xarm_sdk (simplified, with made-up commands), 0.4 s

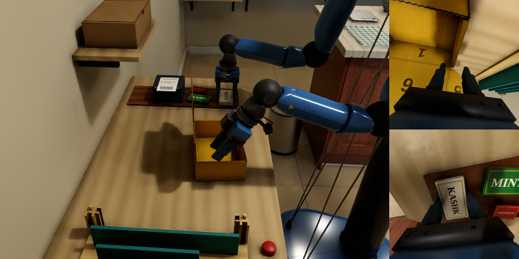R 451 -350 25, 0 0 -100, 97 -22 0, 55. L 589 121 119, 56 -6 -83, 11 99 0, 40. Base. Camera 771 907 755, -12 -81 -57, -99 15 0
right.set_servo_cartesian([450.9, -350.0, 24.9, -180.0, 0.0, 77.1])
right.set_gripper_position(502)
left.set_servo_cartesian([588.8, 121.2, 118.9, 179.9, 34.0, 173.7])
left.set_gripper_position(366)
base.move(0.0, 0.0, 0.0)

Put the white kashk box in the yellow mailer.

right.set_servo_cartesian([453.5, -340.3, 66.6, -180.1, 0.0, 77.1])
right.set_gripper_position(489)
left.set_servo_cartesian([588.9, 121.2, 118.8, 179.9, 34.0, 173.6])
base.move(0.1, 0.0, 0.0)
